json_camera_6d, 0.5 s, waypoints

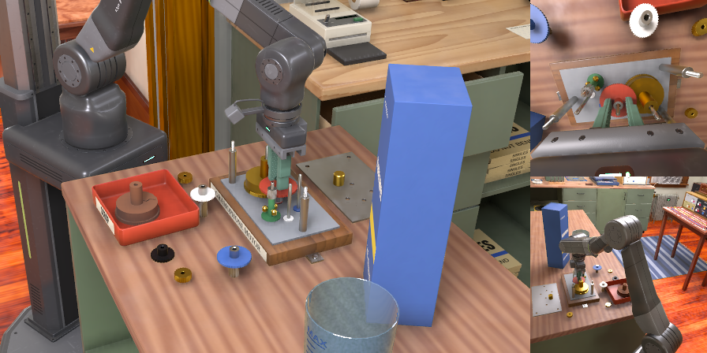R 24 3 1466, -3 85 52, -41 -49 77, 25. Base. Camera 850, 3 -85 -52
{"arm": {"position": [0.024, 0.003, 1.466], "rotation": [-0.910, 0.194, -0.368, -0.415, -0.488, 0.768], "gripper": 0.025}, "base": [0.000, 0.000, 0.000]}

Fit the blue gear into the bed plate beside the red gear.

{"arm": {"position": [0.023, -0.031, 1.440], "rotation": [-0.910, 0.193, -0.367, -0.414, -0.485, 0.770], "gripper": 0.025}, "base": [0.000, 0.000, 0.000]}
